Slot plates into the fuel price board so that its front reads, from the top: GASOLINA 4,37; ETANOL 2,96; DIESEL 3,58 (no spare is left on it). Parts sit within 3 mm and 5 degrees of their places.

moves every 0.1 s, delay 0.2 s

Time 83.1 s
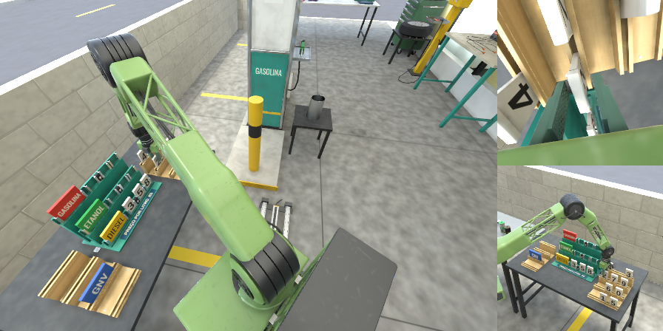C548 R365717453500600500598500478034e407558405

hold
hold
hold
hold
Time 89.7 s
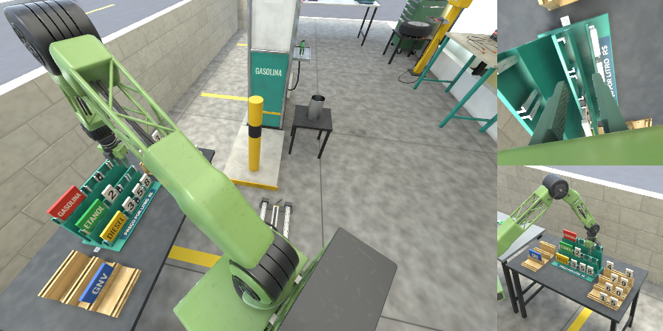C548 R346692423500600499598500478034e400536379

R518505549
R518505548
R518507548
R518508548
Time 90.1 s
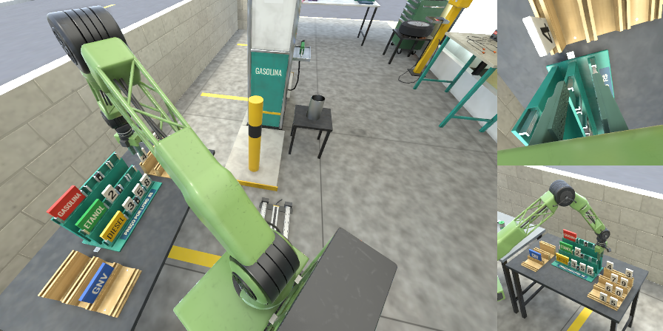C548 R354694445500600499598500478034e407542392

R518508548
R518509548
R518510548
R518512547
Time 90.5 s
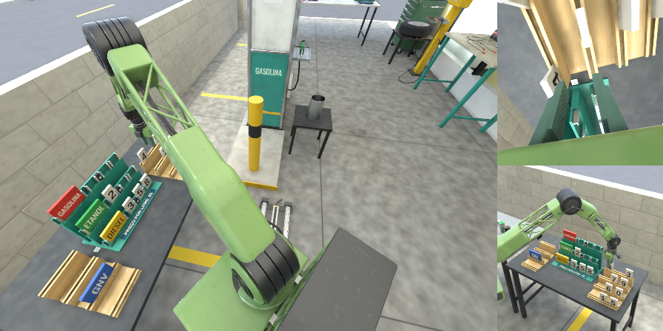C548 R363697466500600499598500478034e414550405

R517514547
R517517544
R514523535
R509528524
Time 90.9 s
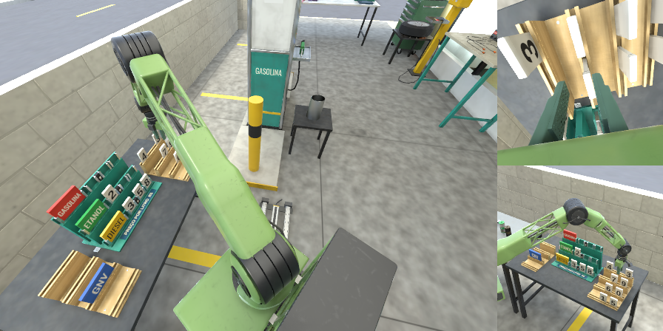C548 R371704486500600499598500478034e420562417

R504531512
R501528504
R499516500
hold
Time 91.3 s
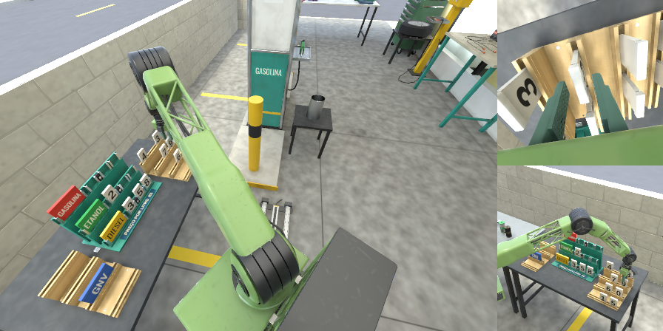C548 R373716493500600499598500478034e420574423

hold
R500500500
hold
hold
